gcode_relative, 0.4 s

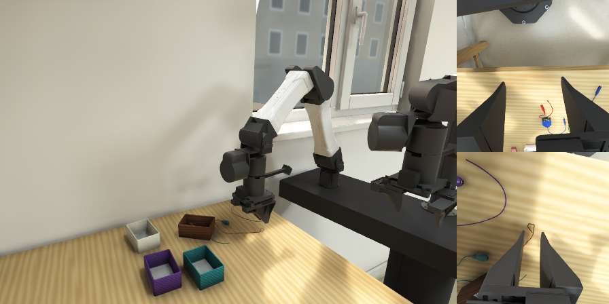R 381 -291 841, 0 -1 -100, 5 100 -1, 22. L 267 41 962, -1 0 -100, 5 100 0, 75. Camera 912 223 1251, -59 -76 -28, -79 61 1

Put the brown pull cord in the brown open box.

T1 G91 G1 X-0.1 Y-0.7 Z-29.4 A0.0 B0.1 C0.8 S22.0
